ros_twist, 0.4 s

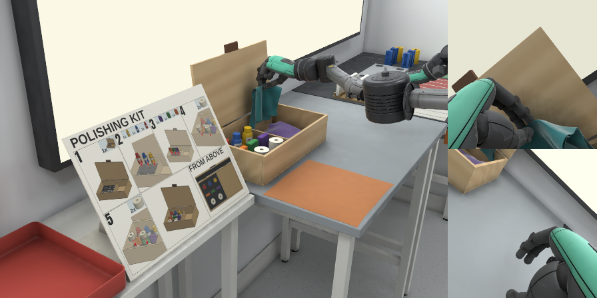R 457 -335 891, 15 1 -99, 99 8 15, 45, tips 14 17 124, 24 77 125, 6 77 125, -10 41 66, -21 39 59. L 781 -39 985, 64 0 -77, -77 0 -64, 0, tips 14 -36 124, 24 -51 125, 6 -50 125, -10 -43 56, -22 -42 51. Base. Camera 36 1218 1439, 53 -74 -42, -81 -58 0

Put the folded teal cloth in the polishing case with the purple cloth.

right_twist: {linear: {x: 0.000, y: 0.000, z: 0.000}, angular: {x: 0.00, y: 0.00, z: 0.00}}
right_gripper: {position: 0.045}
right_thumb: {thumb_x: 0.000, thumb_y: 0.000, thumb_z: 0.000}
right_index: {index_x: 0.000, index_y: 0.000, index_z: 0.000}
right_middle: {middle_x: 0.000, middle_y: 0.000, middle_z: 0.000}
right_ring: {ring_x: 0.000, ring_y: 0.000, ring_z: 0.000}
right_little: {little_x: 0.000, little_y: 0.000, little_z: 0.000}
left_twist: {linear: {x: 0.009, y: 0.001, z: -0.036}, angular: {x: 0.02, y: -0.03, z: 0.00}}
left_gripper: {position: 0.000}
left_thumb: {thumb_x: 0.000, thumb_y: 0.000, thumb_z: 0.000}
left_index: {index_x: 0.000, index_y: 0.000, index_z: 0.000}
left_middle: {middle_x: 0.000, middle_y: 0.000, middle_z: 0.000}
left_ring: {ring_x: 0.000, ring_y: 0.000, ring_z: 0.000}
left_little: {little_x: 0.000, little_y: 0.000, little_z: 0.000}
cmd_vel: {linear: {x: 0.000, y: 0.000}, angular: {z: 0.000}}
